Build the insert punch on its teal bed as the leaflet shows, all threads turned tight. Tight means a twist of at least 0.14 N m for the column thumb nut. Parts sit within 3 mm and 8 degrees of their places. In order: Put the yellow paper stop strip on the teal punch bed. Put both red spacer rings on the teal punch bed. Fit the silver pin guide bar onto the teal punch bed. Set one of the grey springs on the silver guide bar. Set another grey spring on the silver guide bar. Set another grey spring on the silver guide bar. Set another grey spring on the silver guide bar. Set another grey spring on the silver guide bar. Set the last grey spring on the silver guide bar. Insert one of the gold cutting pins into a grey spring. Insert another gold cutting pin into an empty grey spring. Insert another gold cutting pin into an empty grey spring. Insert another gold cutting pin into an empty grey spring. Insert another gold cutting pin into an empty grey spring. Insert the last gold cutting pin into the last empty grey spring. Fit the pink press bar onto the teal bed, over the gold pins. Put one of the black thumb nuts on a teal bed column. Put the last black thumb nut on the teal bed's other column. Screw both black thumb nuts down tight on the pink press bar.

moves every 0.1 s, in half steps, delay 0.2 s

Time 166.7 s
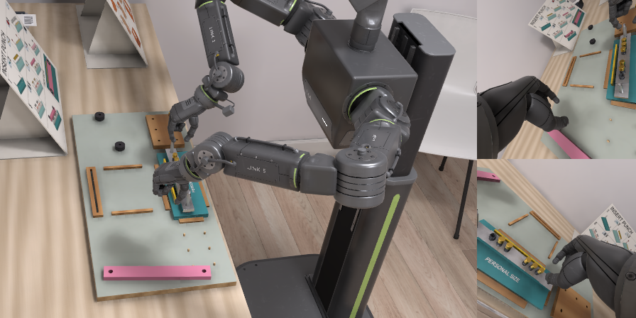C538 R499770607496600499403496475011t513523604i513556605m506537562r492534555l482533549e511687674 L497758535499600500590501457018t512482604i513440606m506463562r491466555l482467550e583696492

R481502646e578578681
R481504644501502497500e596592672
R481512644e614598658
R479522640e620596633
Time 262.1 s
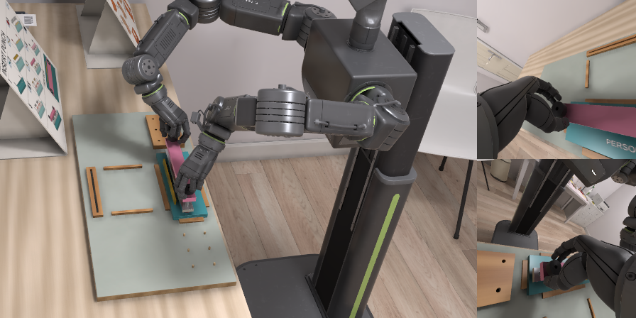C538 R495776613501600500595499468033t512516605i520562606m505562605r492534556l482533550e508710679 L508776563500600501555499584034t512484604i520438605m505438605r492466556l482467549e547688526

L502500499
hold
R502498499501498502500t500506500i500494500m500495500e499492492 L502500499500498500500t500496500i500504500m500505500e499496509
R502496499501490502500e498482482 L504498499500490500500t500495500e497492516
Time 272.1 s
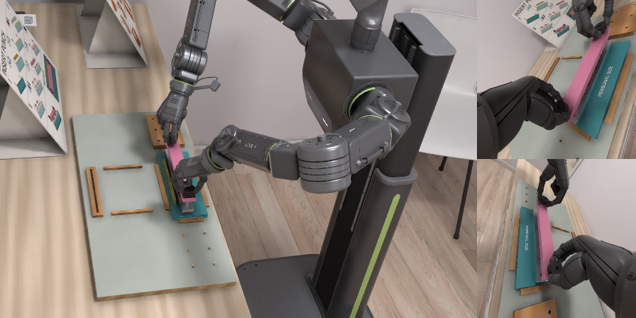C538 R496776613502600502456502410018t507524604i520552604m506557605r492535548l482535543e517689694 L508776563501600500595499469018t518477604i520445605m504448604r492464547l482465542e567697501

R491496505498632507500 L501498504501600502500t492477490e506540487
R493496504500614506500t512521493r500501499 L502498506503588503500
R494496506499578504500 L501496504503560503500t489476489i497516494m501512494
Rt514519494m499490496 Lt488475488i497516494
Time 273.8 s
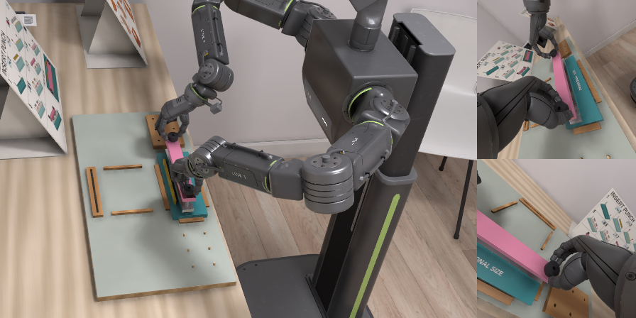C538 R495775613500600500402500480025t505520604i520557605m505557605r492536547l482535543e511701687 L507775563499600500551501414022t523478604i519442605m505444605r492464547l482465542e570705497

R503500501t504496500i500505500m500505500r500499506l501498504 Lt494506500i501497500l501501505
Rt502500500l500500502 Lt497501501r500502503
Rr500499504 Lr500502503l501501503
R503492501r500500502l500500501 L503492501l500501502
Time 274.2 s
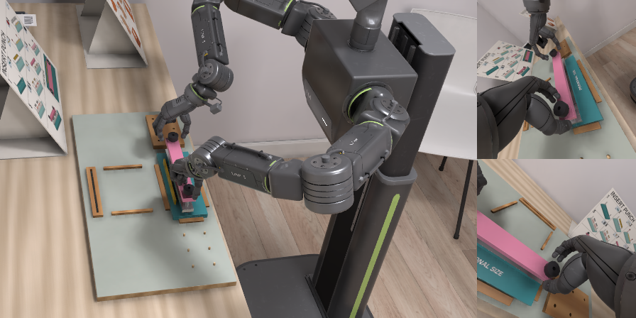C538 R494775613500600500402500481045t512510604i520567605m505567605r492534551l482534546e511701687 L507775563499600500551501414045t514490604i519433605m505433605r492465551l482466546e570705497

R503476501l501499502 L503476501t500499500r500500502l500500502
R503450501r500500501l501499502 L503450501m500500501l500500501
R503420501e518434504 L504420501
R503398509l500500501e529420518 L508398493r500499501
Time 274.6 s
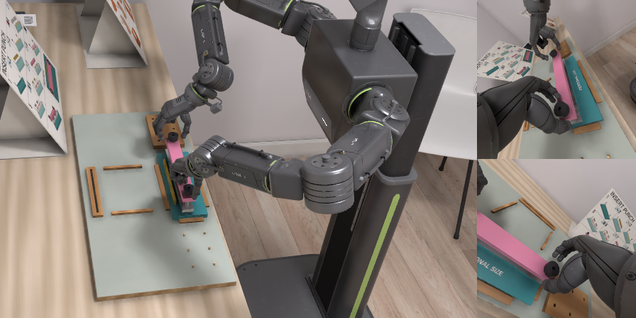C538 R495775613500600500402500481044t513511604i520568605m505568605r492534555l482533548e511700688 L507774563499600500551501414044t513490605i520433605m505432605r492467554l482468549e570705497

R506388523e540418531 L517388482
R508404535 L523404473
R508442537 L525442473
R506478532 L520478477
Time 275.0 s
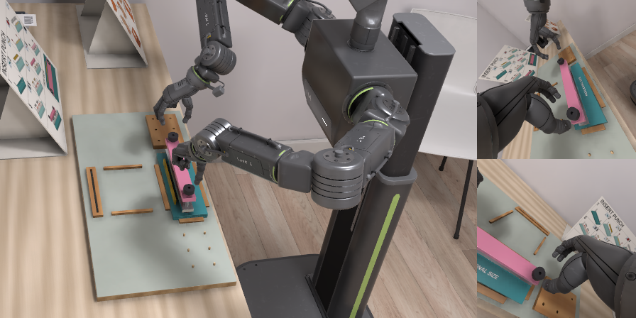C538 R495761614500600500402500481044t513511604i520568605m505568605r492534556l482533550e515690690 L508761562499600500551501414044t513489604i520433605m505432606r492466555l482467550e575700495

L512498485
hold
R501500504
hold
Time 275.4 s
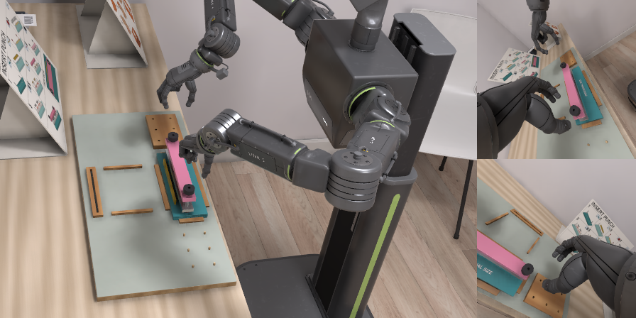C538 R496754619500600500402500480044t513511604i520568605m505568605r492534556l482533550e519687697 L511754558499600500551501414044t513489604i520433605m505432606r492466555l482467550e580699493

hold
hold
hold
R501500502
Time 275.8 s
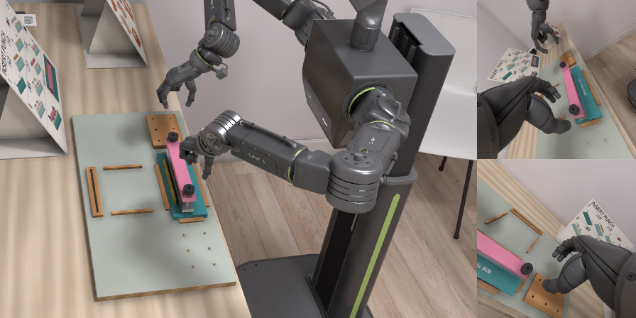C538 R495754620500600500402500480044t513511604i520568605m505568605r492534556l482533550e519687697 L512754558500600500551500414044t513489604i520433605m505432606r492466555l482467550e580699493

hold
R501500502
hold
hold
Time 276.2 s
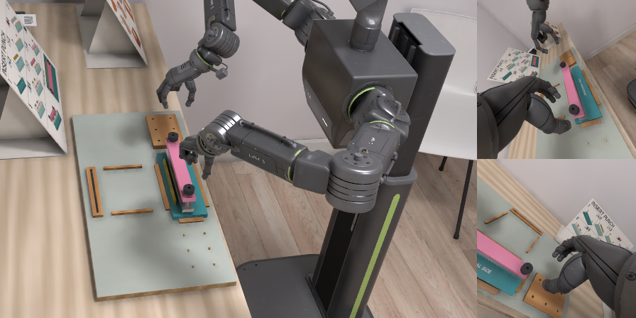C538 R495754620500600500402500481044t513511604i520568605m505568605r492534556l482533550e519687697 L512754558500600500551500414044t513489604i520433605m505432606r492466555l482467550e580699493

hold
hold
hold
hold
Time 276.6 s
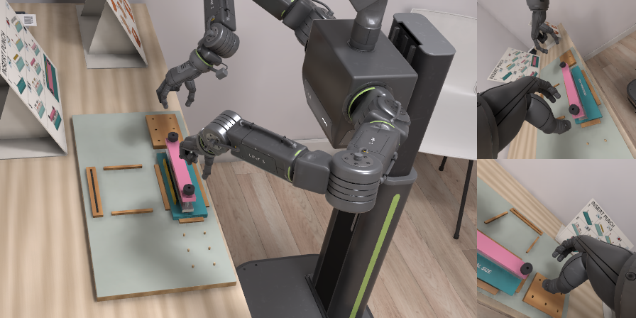C538 R495754620500600500402500481044t513511604i520568605m505568605r492534556l482533550e519687697 L512754558500600500551500414044t513489604i520433605m505432606r492466555l482467550e580699493

done
